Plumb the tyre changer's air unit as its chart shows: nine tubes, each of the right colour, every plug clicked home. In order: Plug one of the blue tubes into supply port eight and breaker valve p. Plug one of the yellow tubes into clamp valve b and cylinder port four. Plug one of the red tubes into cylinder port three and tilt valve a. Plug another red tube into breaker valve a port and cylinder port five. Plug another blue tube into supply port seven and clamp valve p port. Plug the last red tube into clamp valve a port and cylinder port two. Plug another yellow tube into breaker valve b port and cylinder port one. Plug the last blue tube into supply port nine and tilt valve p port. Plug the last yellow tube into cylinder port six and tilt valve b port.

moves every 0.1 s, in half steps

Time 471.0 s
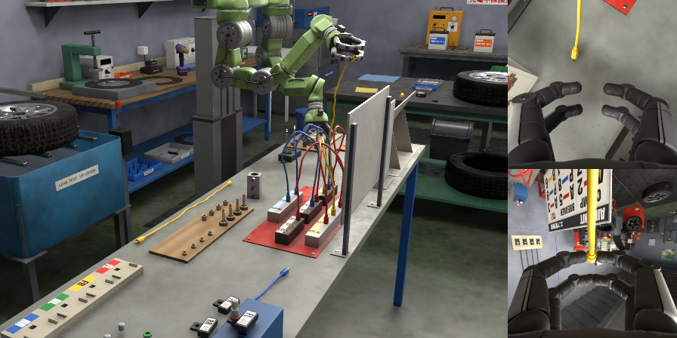C520 R584558697536526410593500537009t519487631i518512631m482505629r482495629e510595775 L564660765504590456400500490027t518522630i518478630m482478630r482522630e530609863

hold
Ri501485491
Ri501485491
Ri501485491
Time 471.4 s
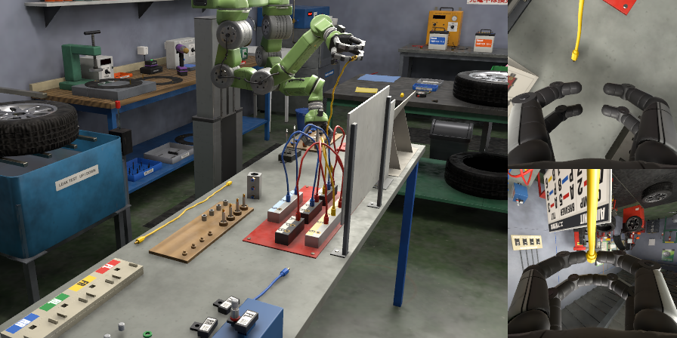C520 R584558697536526410593500537009t519487631i518512631m482505629r482495629e510595775 L564660765504590456400500490027t518522630i518478630m482478630r482522630e530609863

Ri501485491
Ri501485491
Ri502485491
Ri502485491
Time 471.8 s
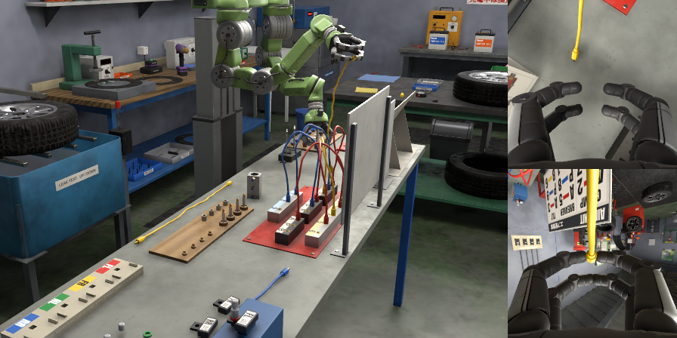C520 R584558697536526410593500537009t519487631i518512631m482505629r482495629e510595775 L564660765504590456400500490027t518522630i518478630m482478630r482522630e530609863

Ri502485491
Ri502485491
Ri502485491
Ri502485491
